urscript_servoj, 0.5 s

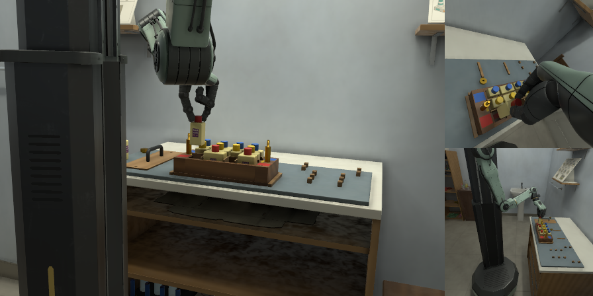R joints -107 12 97 -38 -103 76, 54 500 182, 0 1 -100, 94 35 0, 6, tips 20 38 148, 21 72 150, 8 54 76, -13 51 68. Torso joints 808. Base. Camera 113 -706 327, 1 98 -19, 100 0 3
servoj([-1.8699, 0.2150, 1.6951, -0.6681, -1.8022, 1.3247])
rq_move(242)
set_thumb([0.020, 0.038, 0.148])
set_index([0.021, 0.072, 0.150])
set_middle([0.008, 0.054, 0.076])
set_ring([-0.013, 0.051, 0.068])
set_torso([0.808])
set_base([0.000, 0.000, 0.0000])

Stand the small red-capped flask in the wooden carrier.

servoj([-1.8676, 0.2139, 1.6687, -0.6602, -1.7860, 1.3369])
rq_move(255)
set_thumb([0.021, 0.049, 0.145])
set_index([0.023, 0.062, 0.147])
set_base([0.000, 0.000, 0.0002])
